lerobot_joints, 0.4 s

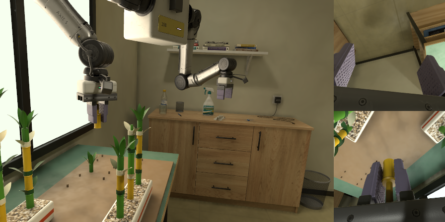R joints 61 95 -113 113 66 -43 42, 231 -534 299, 0 0 -100, -23 -97 0, 17. L joints -16 14 -3 133 14 -115 13, 273 263 309, 0 0 -100, 0 -100 0, 94. Torso joints 652. Base. Camera 758 -923 441, -58 79 -18, 80 60 4
{"right_j1.pos": 61.0, "right_j2.pos": 94.6, "right_j3.pos": -112.8, "right_j4.pos": 113.3, "right_j5.pos": 66.1, "right_j6.pos": -42.8, "right_j7.pos": 42.0, "right_grip.pos": 18, "left_j1.pos": -15.7, "left_j2.pos": 14.3, "left_j3.pos": -2.9, "left_j4.pos": 132.6, "left_j5.pos": 14.3, "left_j6.pos": -115.1, "left_j7.pos": 13.0, "left_grip.pos": 100, "t1.pos": 651.6, "forward.pos": 0.0, "left.pos": 0.0, "turn_left.pos": 0.0}

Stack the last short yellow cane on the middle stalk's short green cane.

{"right_j1.pos": 65.4, "right_j2.pos": 89.2, "right_j3.pos": -104.6, "right_j4.pos": 115.3, "right_j5.pos": 70.4, "right_j6.pos": -55.4, "right_j7.pos": 44.5, "right_grip.pos": 0, "left_j1.pos": -15.7, "left_j2.pos": 14.3, "left_j3.pos": -2.9, "left_j4.pos": 132.6, "left_j5.pos": 14.3, "left_j6.pos": -115.1, "left_j7.pos": 13.0, "left_grip.pos": 100, "t1.pos": 651.7, "forward.pos": 0.0, "left.pos": 0.0, "turn_left.pos": 0.0}
